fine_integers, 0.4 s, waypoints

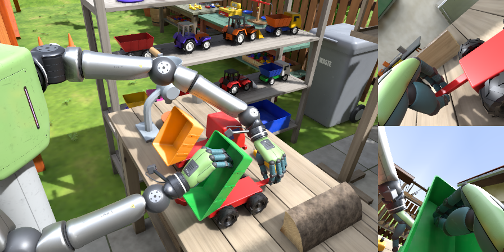R 629 217 193, 59 73 -35, 22 27 94, 0, tips 15 41 124, 21 51 126, 4 49 125, -12 51 122, -28 53 109. L 758 345 49, 21 -16 -96, -74 61 -27, 11, tips 15 -33 124, 21 -59 125, 4 -60 126, -12 -54 121, -28 -55 109. Camera 778 -416 731, -31 77 -55, 93 38 0
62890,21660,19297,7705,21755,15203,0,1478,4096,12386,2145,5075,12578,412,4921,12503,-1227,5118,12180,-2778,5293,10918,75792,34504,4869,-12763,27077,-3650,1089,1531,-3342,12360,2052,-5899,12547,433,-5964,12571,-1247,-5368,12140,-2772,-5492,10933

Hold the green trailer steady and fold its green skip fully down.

65053,24566,16686,8470,23855,12786,0,1772,6120,11504,1997,3897,12035,461,4478,12258,-1227,5111,12181,-2770,5289,10919,75836,34456,4939,-12781,27063,-3678,18,2111,-7405,10064,1964,-3345,11346,466,-4360,11819,-1139,-4935,11980,-2770,-5440,10934
